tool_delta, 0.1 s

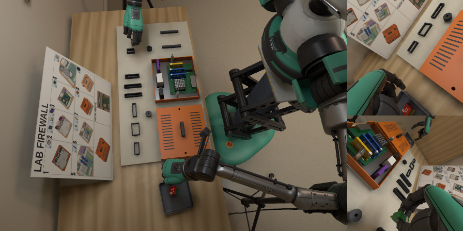R -142 743 659, -26 96 -11, 15 -7 -99, 8, tips 15 36 124, 24 59 125, 7 59 125, -10 43 56, -22 42 51. L 42 757 101, 17 98 -12, 97 -19 -17, 46, tips 15 -5 125, 15 -89 126, 6 -43 74, -10 -40 66, -21 -39 59. Base. Camera 850, 3 92 38, 100 -4 0

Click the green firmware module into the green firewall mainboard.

R531522476496502500492t504529486i498486495m499485492r500500500l501499501 L549499491505503537503t500502500i500498500m500500499r500500500l500500500 B500500500
